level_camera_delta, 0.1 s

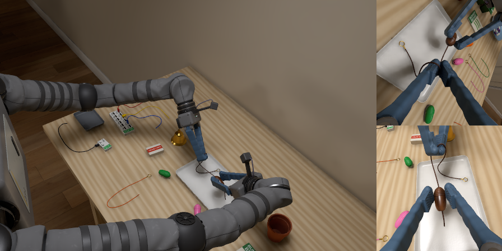R 150 945 717, -50 60 62, 78 0 62, 21. L 93 927 794, 33 71 -62, -34 -53 -78, 0. Camera 1830, 3 70 71, 100 -5 0

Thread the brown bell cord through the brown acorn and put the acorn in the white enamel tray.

R504535501491501493479 L502544499507499501500
